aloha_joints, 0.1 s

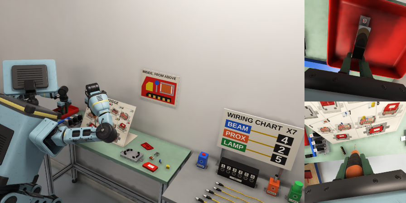R joints 149 71 -71 124 -62 102 -121, 380 -293 250, 26 21 -94, 6 -98 -20, 29. L joints 125 40 -90 96 93 -92 -33, 544 201 29, 0 0 -100, 100 1 0, 22. Torso joints 335. Base. Camera -694 -1318 979, 81 44 -40, 50 -86 6
[2.188, 0.694, -1.565, 1.679, 1.626, -1.608, -0.577, 0.20, 2.597, 1.239, -1.233, 2.158, -1.088, 1.785, -2.104, 0.26, 0.335, 0.000, 0.000, 0.000]

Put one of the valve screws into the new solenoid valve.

[2.184, 0.694, -1.567, 1.680, 1.622, -1.604, -0.577, 0.20, 2.598, 1.239, -1.233, 2.157, -1.088, 1.785, -2.104, 0.00, 0.335, 0.000, 0.000, 0.000]
